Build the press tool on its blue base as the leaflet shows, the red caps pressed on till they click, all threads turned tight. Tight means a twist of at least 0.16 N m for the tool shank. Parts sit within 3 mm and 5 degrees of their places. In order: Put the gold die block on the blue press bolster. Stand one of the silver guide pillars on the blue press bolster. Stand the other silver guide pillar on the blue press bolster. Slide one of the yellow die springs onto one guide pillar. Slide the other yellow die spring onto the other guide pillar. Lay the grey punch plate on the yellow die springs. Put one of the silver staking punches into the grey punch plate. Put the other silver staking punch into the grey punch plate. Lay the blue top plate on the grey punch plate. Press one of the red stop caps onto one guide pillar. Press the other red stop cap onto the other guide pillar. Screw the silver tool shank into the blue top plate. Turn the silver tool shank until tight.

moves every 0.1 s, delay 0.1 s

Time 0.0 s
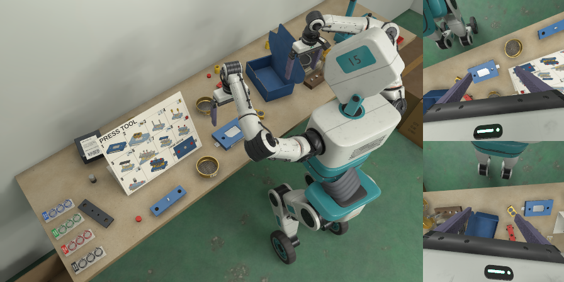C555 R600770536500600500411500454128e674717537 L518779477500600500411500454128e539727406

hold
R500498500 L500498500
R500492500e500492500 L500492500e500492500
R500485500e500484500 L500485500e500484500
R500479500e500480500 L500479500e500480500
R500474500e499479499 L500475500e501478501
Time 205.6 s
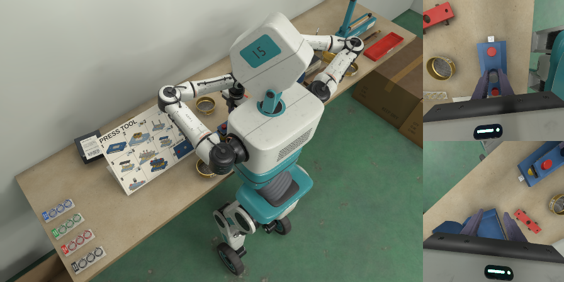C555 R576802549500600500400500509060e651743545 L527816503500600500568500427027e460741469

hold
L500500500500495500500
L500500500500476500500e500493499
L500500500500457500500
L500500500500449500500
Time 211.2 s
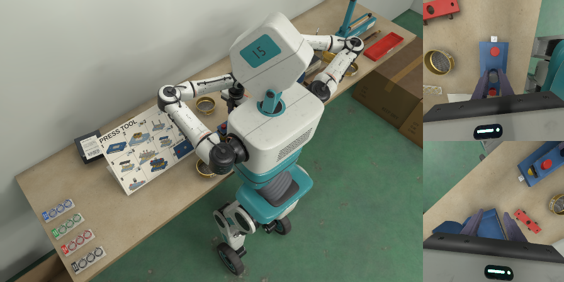C555 R576802549500600500400500509060e651743545 L527816503500600500574500433027e460740469

L501500500500506500500
L501500500500503500500
hold
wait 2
L501500500500500500511
hold
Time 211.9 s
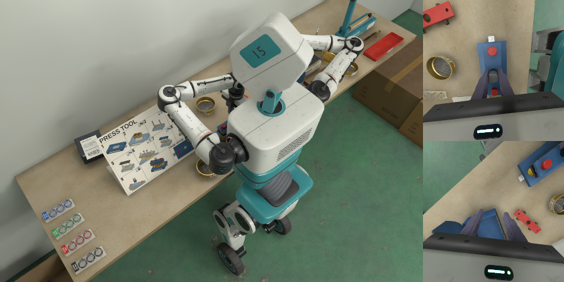C555 R576803549500600500400500509060e651743545 L527816503500600500569500427026e460740469

hold
hold
L499500500500495500500
L499500500500477500500
L500500500500460500500
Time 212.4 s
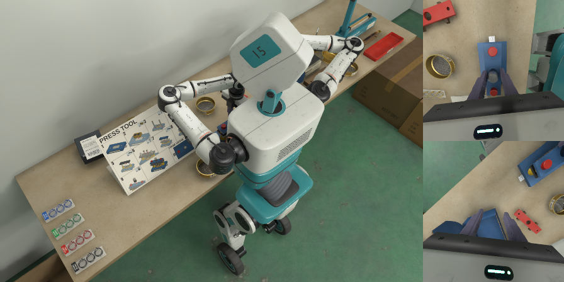C555 R576802549500600500400500509060e651743545 L527816503500600500579500439037e460740469

L500500500500453500500e501495500
L500500500500451500500
L500500500500451500500
L500500500500452500500e500494499
L500500500500452500500
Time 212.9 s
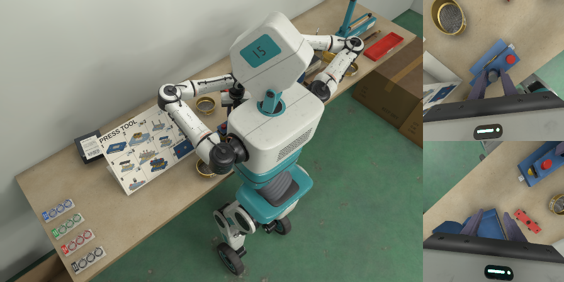C555 R576803549500600500400500509060e651743545 L527816503500600500599500517037e461739469

L500500500500456500500
L500500500500474500500
hold
hold
L500500500500500500463
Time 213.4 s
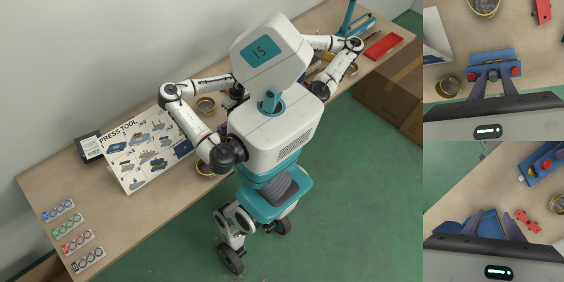C555 R576802549500600500400500509060e651743545 L527816503500600500578500563037e461737469

hold
hold
hold
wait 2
L500500500500505500500
L500500500500525500500e498501499
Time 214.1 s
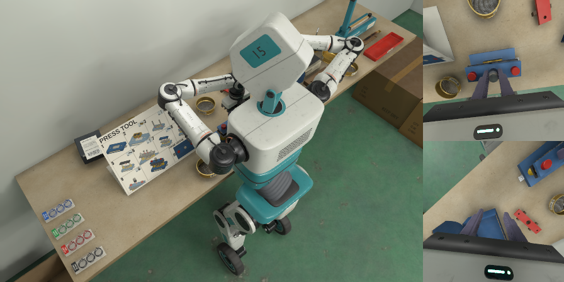C555 R576802549500600500400500509060e651743545 L527816503500600500578500563027e461737469

L500500500500544500500
L500500500500552499500e498504499
L500500500500551499500
L500500500501546500500
L501500500501539500500
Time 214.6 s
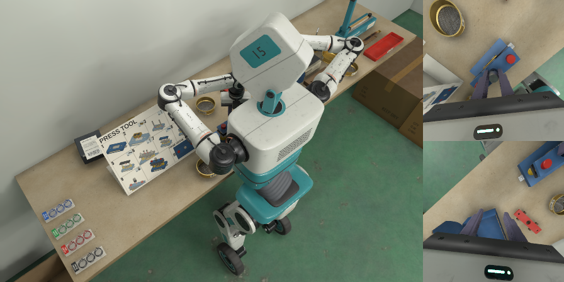C555 R576803549500600500400500509060e651743545 L527816503500600500600500495027e460739469

L501500500500533500500e499502500
L501500500500528500500
L501500500500523500500
L501500500500519499500
L501500500500515500500
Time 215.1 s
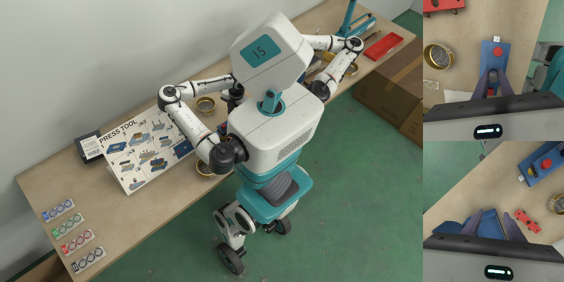C555 R576802550500600500400500509060e651743545 L527816503500600500580500440027e460740469

L501500500500511500500
L501500500500506500500
L501500499500503500500
hold
hold
